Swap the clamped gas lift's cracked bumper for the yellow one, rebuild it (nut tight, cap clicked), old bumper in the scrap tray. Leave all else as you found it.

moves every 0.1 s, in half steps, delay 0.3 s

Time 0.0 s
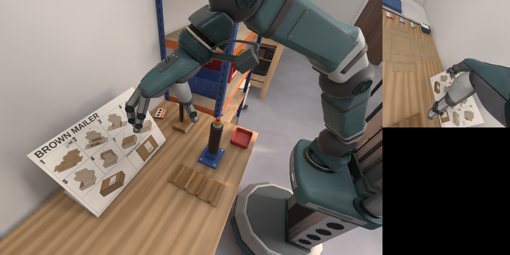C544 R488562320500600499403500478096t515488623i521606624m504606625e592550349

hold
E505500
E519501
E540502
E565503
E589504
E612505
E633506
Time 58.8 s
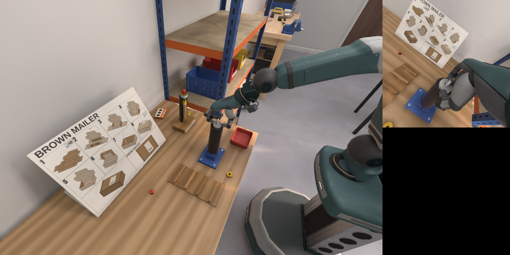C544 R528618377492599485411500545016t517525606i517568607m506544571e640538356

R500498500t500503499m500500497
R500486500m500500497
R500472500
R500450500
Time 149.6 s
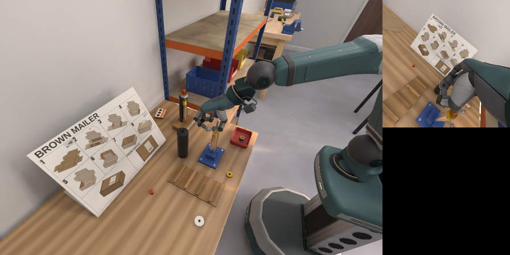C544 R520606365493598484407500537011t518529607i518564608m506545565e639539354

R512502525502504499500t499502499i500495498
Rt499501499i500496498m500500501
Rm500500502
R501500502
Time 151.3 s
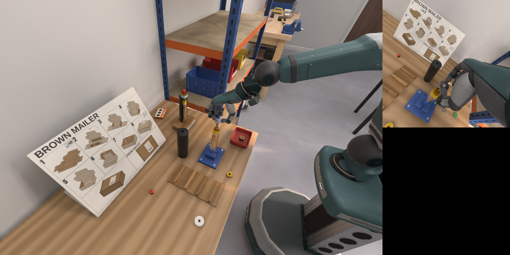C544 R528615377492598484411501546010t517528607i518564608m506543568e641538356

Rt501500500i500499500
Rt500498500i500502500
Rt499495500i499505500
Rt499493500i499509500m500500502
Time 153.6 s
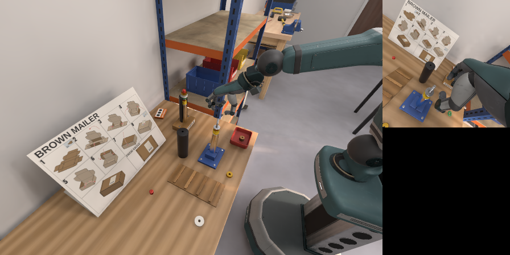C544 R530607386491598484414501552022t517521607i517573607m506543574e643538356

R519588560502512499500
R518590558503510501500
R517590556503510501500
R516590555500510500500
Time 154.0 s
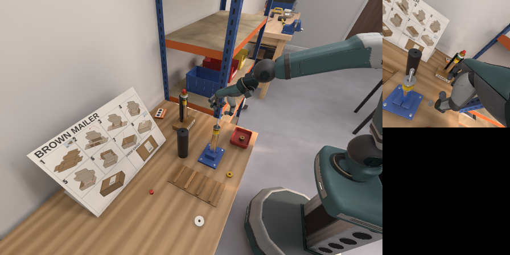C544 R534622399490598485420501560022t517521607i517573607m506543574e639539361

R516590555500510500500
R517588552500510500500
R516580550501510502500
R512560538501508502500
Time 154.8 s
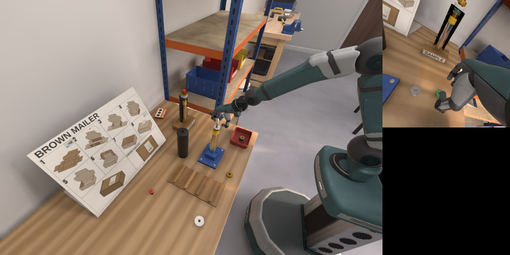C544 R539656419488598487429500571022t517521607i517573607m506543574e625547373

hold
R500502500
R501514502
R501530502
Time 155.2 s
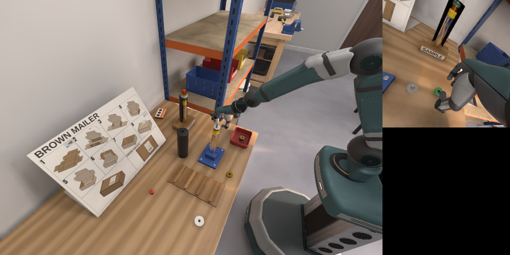C544 R540658420488598488430500571022t517521607i517573607m506543574e624548374

R500542500
R500548500
R500538500
R500526500
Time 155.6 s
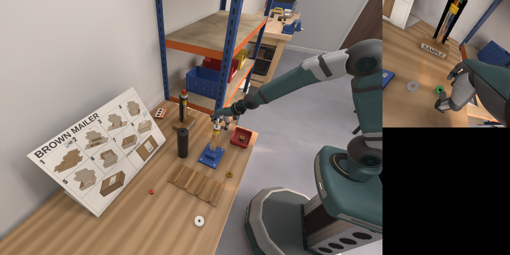C544 R540663421488598488430500571022t517521607i517573607m506543574e622550376

R500512500
hold
Rt500505500i500495500
hold
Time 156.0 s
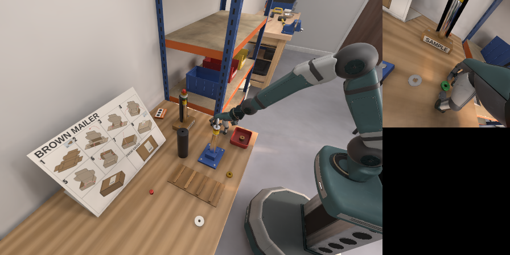C544 R540669420488598488430500571022t517521606i517573607m506543574e619552378

Ri500495500
Ri500495500
Rt500502500i500495500
Rt500502500i500495500
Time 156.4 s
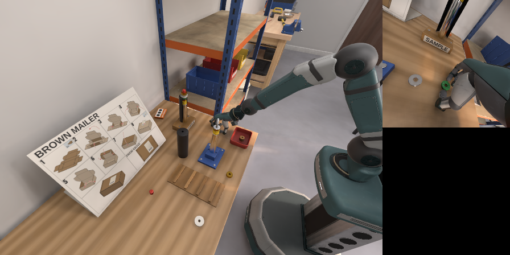C544 R540669420488598488430500571016t517524606i517568607m506543574e619552378

Rt501503500i501495500
Rt501504500i501495500
Rt500502500i500499500
Ri500499499m500500499
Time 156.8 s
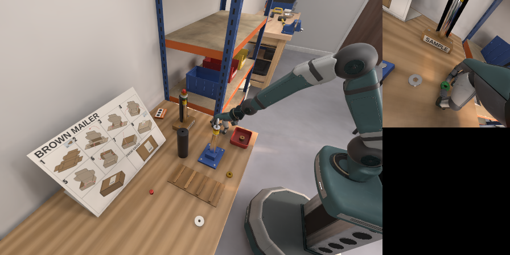C544 R540669421488598488430500571011t517527606i518562608m506543574e619552378

Rt500502499i500497498m500500497
hold
Rt500503499i501496499m500500497
Rm500500497
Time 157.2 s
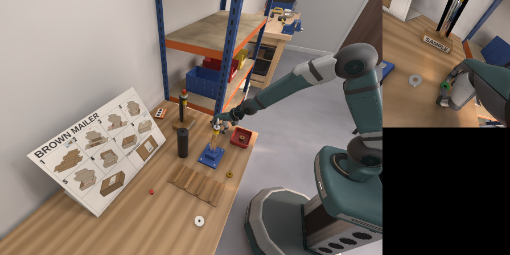C544 R540669421488598488430500571010t518528606i518562608m506543573e619552378

hold
R500500500m500500497
R500492500
R500480500m500500497
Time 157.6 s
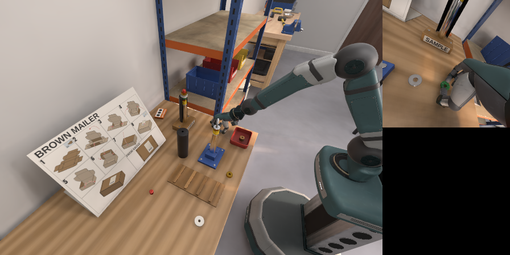C544 R540669421488598488430500571009t518529607i518562608m506543569e619552378

R499456498
R498436492500498500500t499500499i500496498m500501498
R494418474500494500500m500501500
R488410459500492500500m500500502
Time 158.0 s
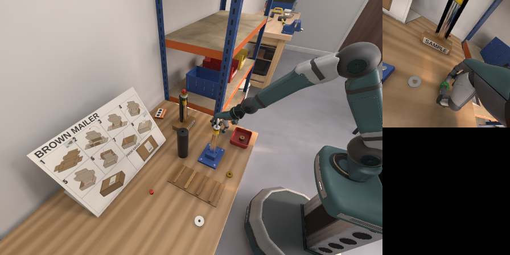C544 R539665420488598488430500571009t518529607i518562609m506543566e621550376

R484404450500490500500
R483404448500490500500
R484402445499488498500
R483402444499488498500
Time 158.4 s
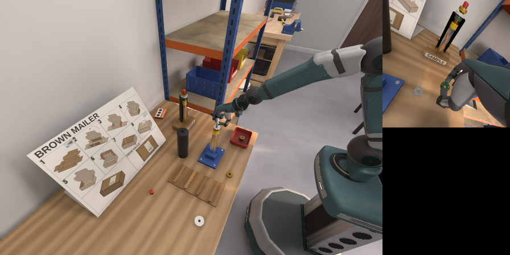C544 R538646413488598487426500567010t517528607i518562608m506544567e630544368

R483402444500488500500
R483404444500488500500
R480408438500488500500
R479416430498486501500
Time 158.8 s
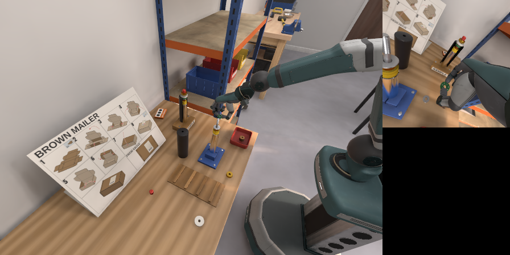C544 R534626402489599487421500561010t517528607i518562608m506544567e639539361

R476432420500484500500
R476450416499482498500
R478472428499486498500t500502499
R484488450498490501500
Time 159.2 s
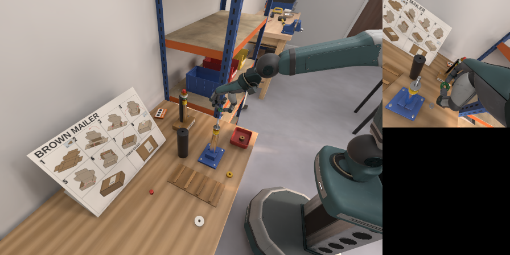C544 R531608388491599486415499552010t517528607i518562608m506544567e644538356

R493498472t500503498i501496498m500500499
Rt500501499i501497499
R498500496
Rm500500501
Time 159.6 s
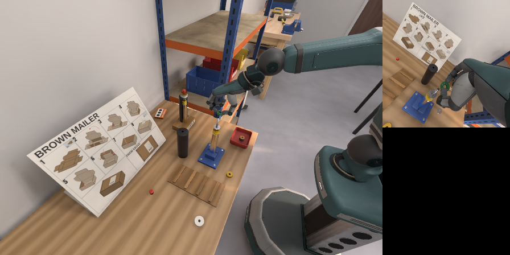C544 R528604378492598485411500545009t518529607i518562608m506544567e644538355

hold
R500506500498502496500
R498512501494504492500
R496518502489510487500
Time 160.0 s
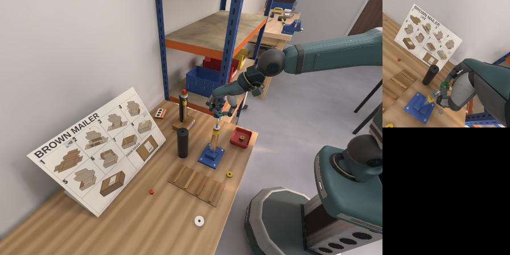C544 R527604377492598484411500545009t518529607i518562608m506544567e644538355

R496522502488512486500
R498524501492510488500
R501522502495504494500
R501524502498502496500
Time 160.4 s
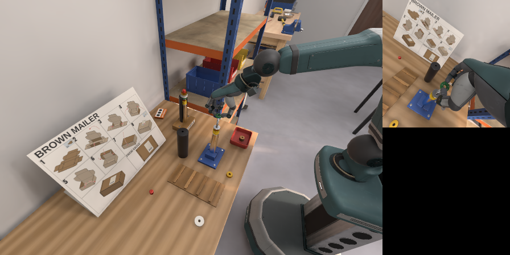C544 R527608377499598478414510550009t518529607i518562608m506544568e639539356

R500528500
R500538500
R500542500
R500536500
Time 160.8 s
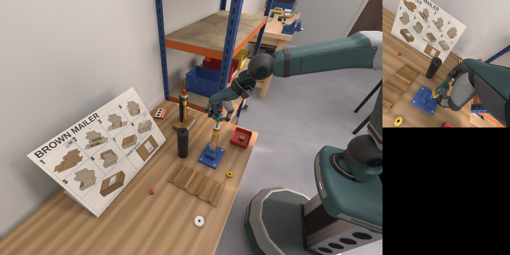C544 R527613377502597476416514552009t518528607i518562608m506544568e637540357

R500524500i500498499
Ri500499500
Rt500499500i500501500
Rt500496501i500503500
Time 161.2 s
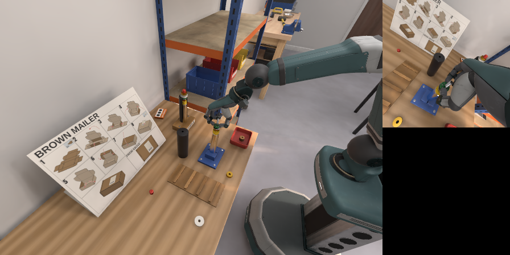C544 R527620377502597476416514552009t517528607i518562608m506544568e635540357

Rt500494500i500506500
Rt499494500i499510500m500500503
Rt499496499m500500505
Ri499505499m500500505
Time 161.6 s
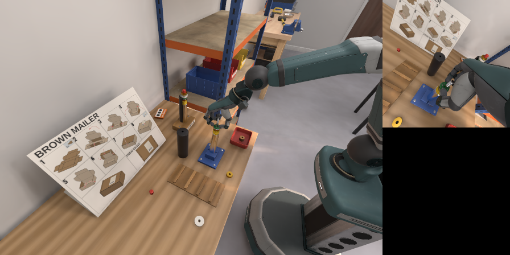C544 R527620377501597476416514552015t517525607i518565608m506544568e635540357

hold
Rm500500502
hold
hold
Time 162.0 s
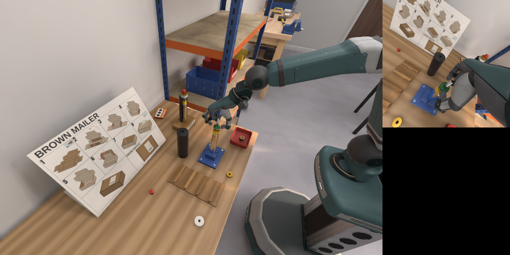C544 R527620377501597476416514552023t517521606i517573607m506544574e635540357

R500484500
R500466500
R501440502
R501424506501500502500
R505438520502502504500
R507466532504504504500
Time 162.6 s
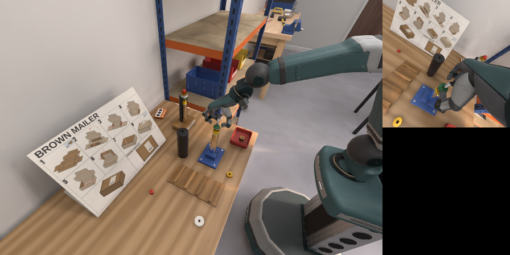C544 R527616377501597476416514552023t517521606i517573607m506544574e637540357

R511510544505504506500
R512546552505506506500
R512576550505506506500
R512594546504506504500
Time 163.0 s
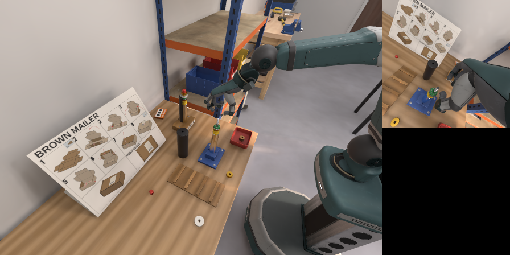C544 R528605382498598478416510554023t517521606i517573607m506544574e640539357

R511604539504504503500
R511604539504504503500
R508604538504504504500
R510604538504506504500
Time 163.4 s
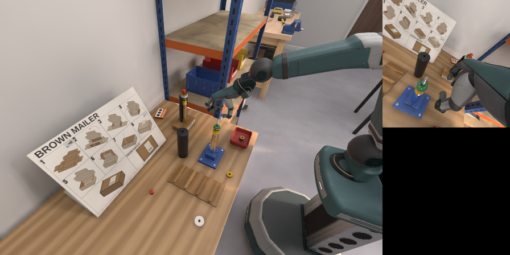C544 R530625393494598482418505558023t517521606i517573607m506544574e637540360

R509602536
R508594534504504503500
R507572528504504503500
R507546519
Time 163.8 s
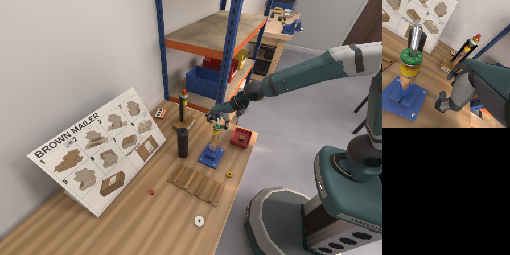C544 R532644399491598484420502560023t517521606i517573607m506544574e628544365

R504522509
hold
R501500502
hold
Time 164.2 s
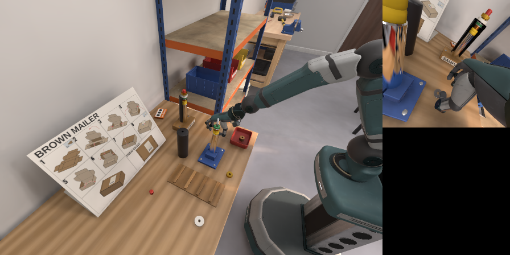C544 R533658404490598486421500562023t517521606i517573607m506544574e623547369

R500502500
R500514500
R500530500
R500542500
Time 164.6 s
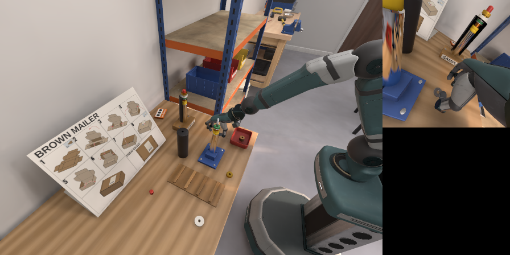C544 R533658404490599486421500562023t517521606i517573607m506544574e623547369

R502546499
R502538499
R500526500
R500512500
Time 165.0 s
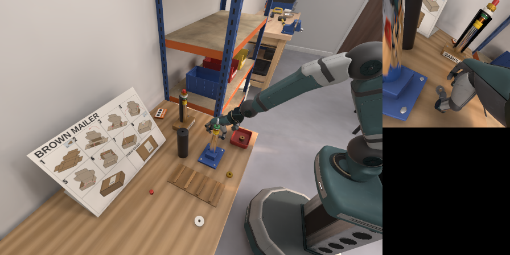C544 R533665404490599486421500562023t517521606i517573607m506544574e618550371

hold
Rt501505500i500495500
hold
Ri500495500
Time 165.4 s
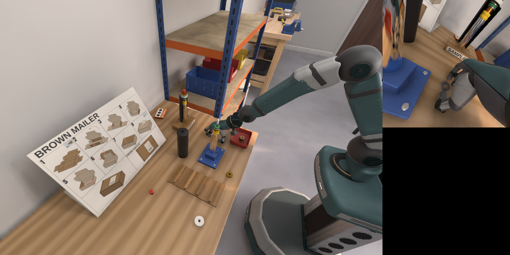C544 R533669404490599486421500562023t517521606i517573607m506544574e616552372

Ri500495500
Ri501495500
Rt500502500i501495500
Rt500503500i501495500
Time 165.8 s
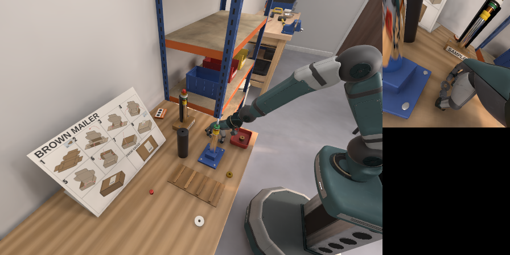C544 R533669404490599486421500562015t517525606i517567607m506544574e616552372

Rt500504500i500495500
Rt500501500i500499500
Rt500503499i500497498m500500498
Rm500500497
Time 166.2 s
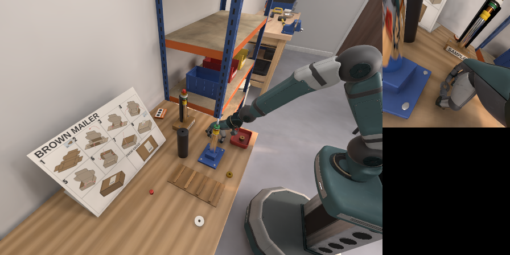C544 R533669404490599486421500562012t518527606i518563608m506544574e616552372

Rm500500497
Rm500500497
Rm500500497
hold
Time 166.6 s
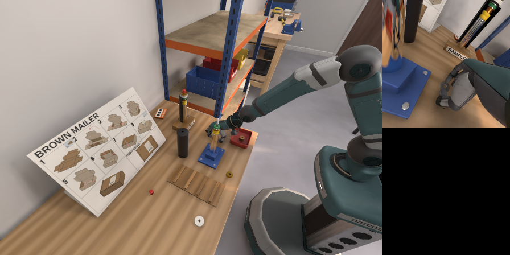C544 R533669404490599486421500562011t518528607i518563608m506544572e617552372

Rm500500497
R501492502
R500478500m500500497
R499452498
R497426495
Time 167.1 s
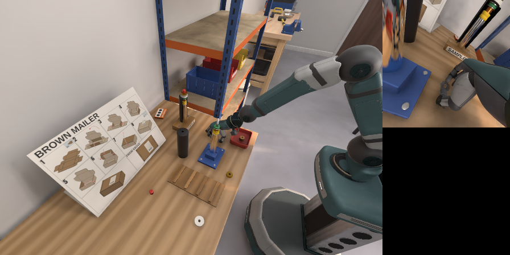C544 R533669404490599486421500562011t518528607i518564608m507544567e617551371

R497406486500498500500
R496392478500496500500
R494386474500494500500
R493388472500494500500
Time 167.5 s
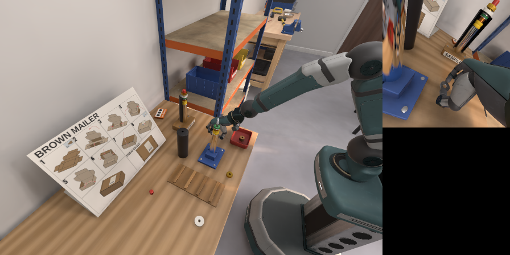C544 R533657403489598486421500562011t518528607i518564608m507544565e624546367

R492388470500494500500
R494388470500494500500
R491390464500492500500
R489396456500490500500
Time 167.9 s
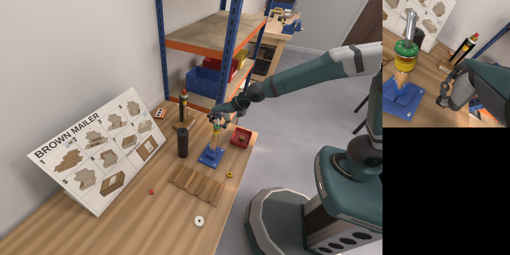C544 R532634398490598486419500558011t518528607i518564608m507544565e636540361

R486414440499488498500
R483434426499484498500
R483462430500486500500
R488484448498490501500
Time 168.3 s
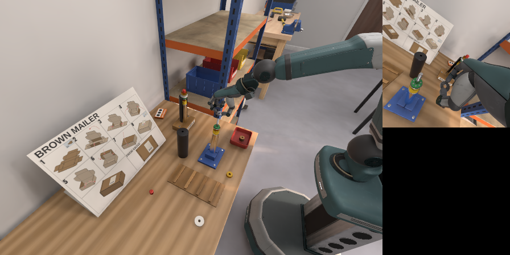C544 R530611390490599486415499553011t518528607i518564608m507544565e643538357

R493496472t498502498m500501499
R496500488500498500500
hold
hold
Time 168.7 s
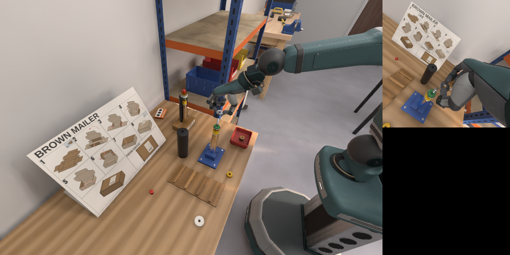C544 R528604378492598485411500546011t518528607i518564608m507544565e644538355

R499512498498502501500
R498524496496504502500
R499530498
R502528499498502501500
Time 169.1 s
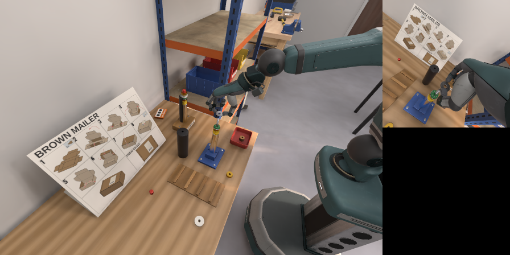C544 R527604377492598485411500545011t517528607i518564608m507545564e644538355

R500524500
R500526500
R500532500
R500536500
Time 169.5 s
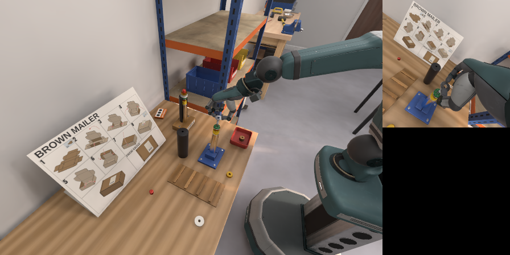C544 R527610377491598483412500547011t517528607i518564608m507545564e642538355

R500532500
R500522500t500501499i501496499
Ri500499500
R500502500t500499500i500501500
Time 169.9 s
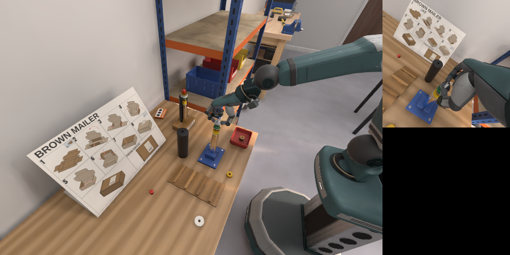C544 R527617377491598483412500547011t516528606i518564608m507545564e641538355

Rt500496501i500503500
Rt499494501i499505500
Rt500494500i499508499m500499504
Ri499506499m500500506
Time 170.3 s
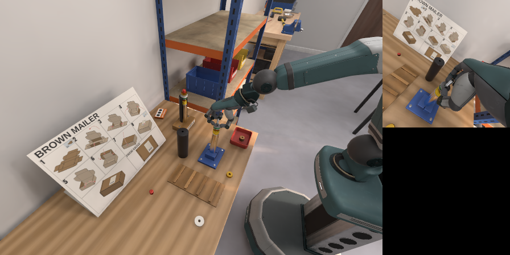C544 R527619377491598483412500547012t516528606i518565608m507545564e640539356

Rm500500506
Rm500500506
hold
hold
